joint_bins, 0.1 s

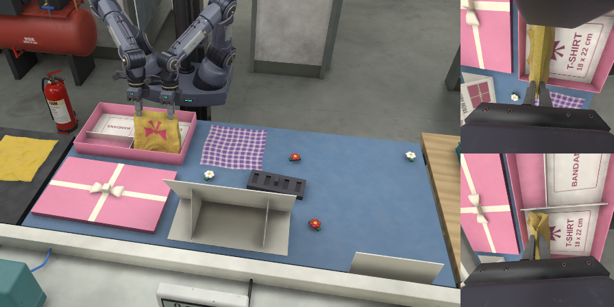R joints -19 32 10 93 -34 59 -45, 497 -57 186, 20 0 -98, -98 0 -20, 8. L joints -23 30 1 94 -28 57 -52, 497 76 186, 19 0 -98, -98 1 -19, 7. Torso joints 486. Base. Camera 1747 517 1213, -72 -12 -69, -16 99 0

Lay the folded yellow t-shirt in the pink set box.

125 125 126 136 124 123 134 15 126 125 127 135 125 122 133 14 128 128 128 128
